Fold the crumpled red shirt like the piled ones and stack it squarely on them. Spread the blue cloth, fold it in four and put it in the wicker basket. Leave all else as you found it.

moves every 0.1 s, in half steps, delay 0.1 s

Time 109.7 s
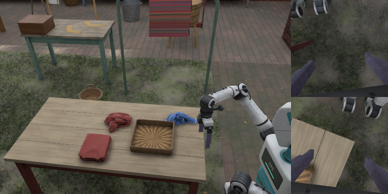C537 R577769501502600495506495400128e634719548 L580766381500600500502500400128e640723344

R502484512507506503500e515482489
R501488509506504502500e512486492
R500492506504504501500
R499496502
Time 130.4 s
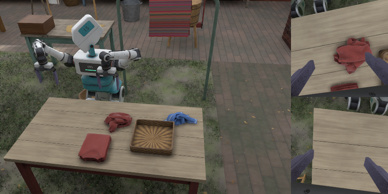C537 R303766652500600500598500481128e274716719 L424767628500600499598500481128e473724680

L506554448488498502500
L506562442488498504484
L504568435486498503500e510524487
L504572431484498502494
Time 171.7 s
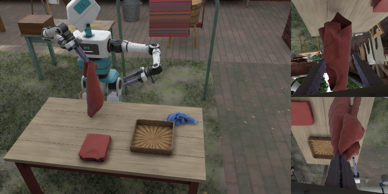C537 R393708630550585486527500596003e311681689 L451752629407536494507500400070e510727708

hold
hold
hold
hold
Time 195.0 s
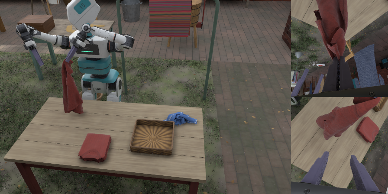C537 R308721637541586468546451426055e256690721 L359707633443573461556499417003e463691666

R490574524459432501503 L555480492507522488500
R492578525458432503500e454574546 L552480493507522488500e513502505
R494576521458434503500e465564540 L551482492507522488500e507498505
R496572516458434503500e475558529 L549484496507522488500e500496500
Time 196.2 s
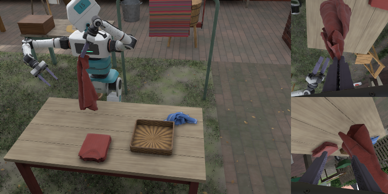C537 R319763645573554459565461565061e240725742 L385698631451587491518500402003e465691666

R559550504455468506500 L527494496500510494500
R557546503457470506500e503520477 L525494497501510492500
R555544503461472506500 L522496500502510494500e494488504
R551540501464474505500 L520496499502510494500e499486508
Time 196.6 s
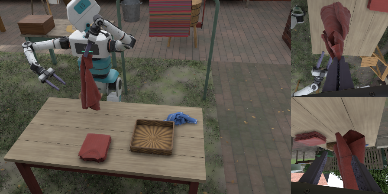C537 R332773645581544461549488587061e241730736 L391697630455589495510500401003e464689667

R538530502473480504500 L515496500500508496500e498488506
R517512500
R502502501 L500500500500500500500
hold
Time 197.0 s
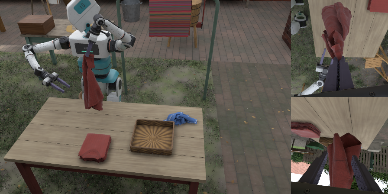C537 R337777646583541463541500591061e242734733 L393697630457590497507500400003e464688667

R500500500500500500500
hold
hold
hold
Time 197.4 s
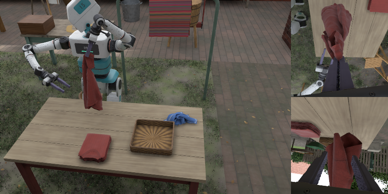C537 R337777646583541463541500591061e242734733 L393697630457590497507500400003e464688667

hold
hold
hold
hold
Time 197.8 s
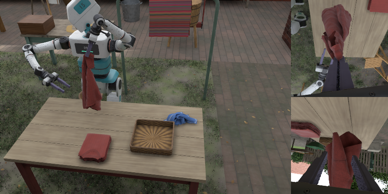C537 R337777646583541463541500591061e242734733 L393697630457590497507500400003e464688667

hold
hold
hold
hold
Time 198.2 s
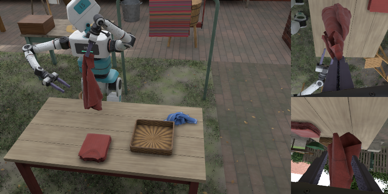C537 R337777646583541463541500591061e242734733 L393697630457590497507500400003e464688667

hold
hold
hold
hold
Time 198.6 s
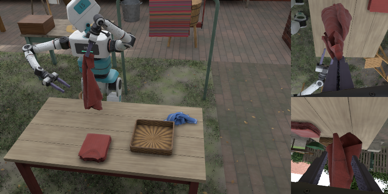C537 R337777646583541463541500591061e242734733 L393697630457590497507500400003e464688667

hold
hold
hold
hold
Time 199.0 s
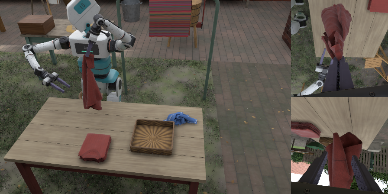C537 R337777646583541463541500591061e242734733 L393697630457590497507500400003e464688667

hold
hold
hold
hold
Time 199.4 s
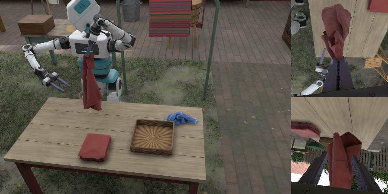C537 R337777646583541463541500591061e242734733 L393697630457590497507500400003e464688667

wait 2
R503500499 L503498499500496500500
R506498496500502500500 L503498497500490500500
R509498493 L507498494500484500500
R512498492500502500500 L507498492499480502500
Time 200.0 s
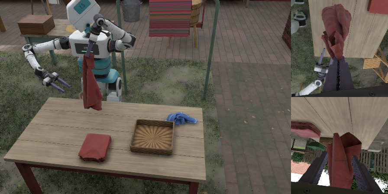C537 R338777645583541462542500591061e242734732 L393697629457590495512500401003e465688668

R512496492499504502500 L507498492499478502500
R513496490501506503500 L510498491500476500500
R515496489 L510496491500472500500
R518496488500504500500 L510496491499470502500
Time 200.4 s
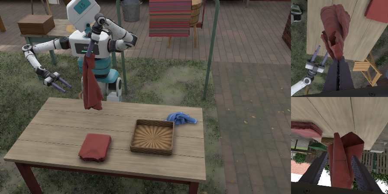C537 R341776642581542460544500590061e243732729 L396696627458590486533500405003e467687670

R518496488500506500500 L511496489497470501500
R518494488502506501500 L512496487497468501500
R519496486501506503500 L511496489499466502500e509488514
R519494486499506502500 L513496488499466502500e509486514
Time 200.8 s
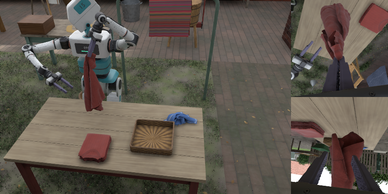C537 R345775639579543456548500588061e244730725 L398695625462589475555499416003e470686672

R520494487500506500500 L513496488499466502500
R519494486502506501500 L513496490499466502500
R519496486501506503500 L512496487500466500500
R519494486499506502500 L512496487500466500500
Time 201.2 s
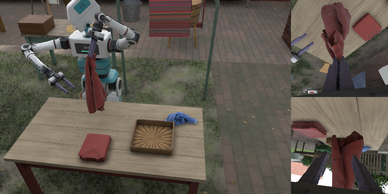C537 R350774636577544453552500585061e246725719 L401695622469589465575500434003e471684674

R519494486500506500500 L511496489499468502500
R516496487502504501500 L510496491497470501500
R515496489501504503500 L510496491498472499500
R513496490499504502500 L510496491500474500500
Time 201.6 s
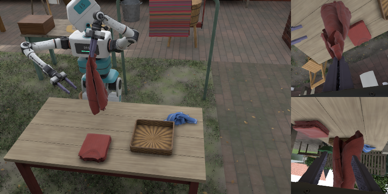C537 R354773634575545451555500583061e250717713 L403694620478588458588500453003e470682675

R513496490500504500500 L507498492499476502500e494488509
R510498491502504501500 L507498492499480502500
R509496493 L506496496500484500500
R507498494500502500500 L504498495500488500500
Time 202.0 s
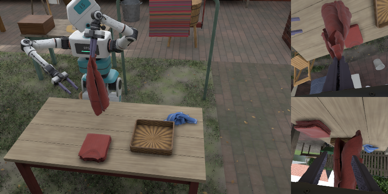C537 R356772632573545449557500582061e254709709 L405693618484588455595500468003e468680676

R503500497500502500500
hold
hold
hold
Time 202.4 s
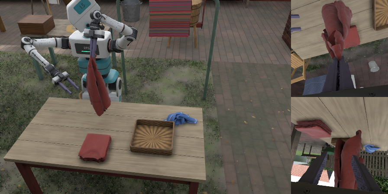C537 R357772631573545448558500582061e256707708 L405693618485588455595500470003e468679676

hold
L500500500500498500500
hold
hold
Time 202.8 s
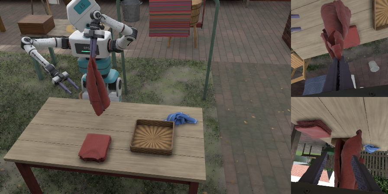C537 R357772631573545448558500582061e256707708 L405693618486588455596500471003e468679676

hold
hold
hold
hold
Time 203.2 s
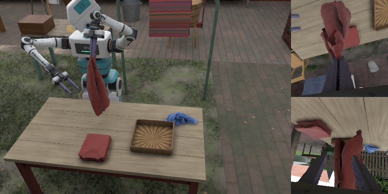C537 R357772631573545448558500582061e256707708 L405693618486588455596500471003e468679676

hold
hold
hold
hold
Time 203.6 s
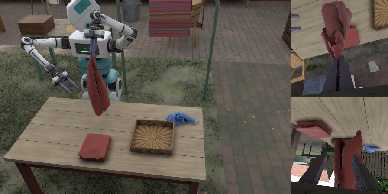C537 R357772631573545448558500582061e256707708 L405693618486588455596500471003e468679676

hold
hold
hold
hold
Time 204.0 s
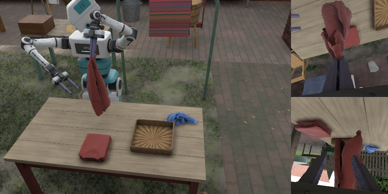C537 R357772631573545448558500582061e256707708 L405693618486588455596500471003e468679676

hold
hold
hold
hold
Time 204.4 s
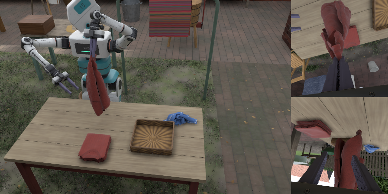C537 R357772631573545448558500582061e256707708 L405693618486588455596500471003e468679676

hold
hold
R510504491499500497497
R523508481495500496500
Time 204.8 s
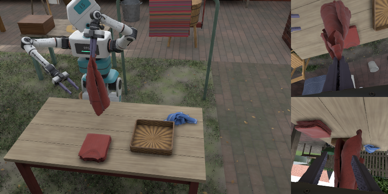C537 R358773630573544448558500582061e256707707 L405693618486588454596500471003e468679676

R533514472494502493500
R539516468493502491500
R547516463492502488500e529538455
R552518456492502488500e534546453
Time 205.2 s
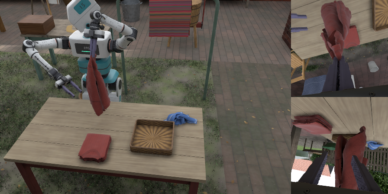C537 R368776622576536445559500581061e263712698 L405693618486588454596500471003e468679676

R557518454490502487500e543550451
R560518453490502487486e546554454
R560516453490502487500e552558456
R562516454491502486500e552558463 Le500500500
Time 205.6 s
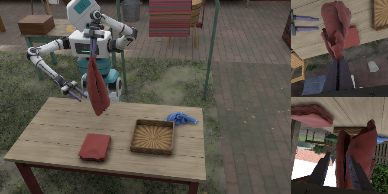C537 R381780612578524442559500580044e273724688 L405693618486588454596500471003e468679676

R559514455492500488500e554554468
R556512456494500493500
R551510460495502496500
R546508465497502497500
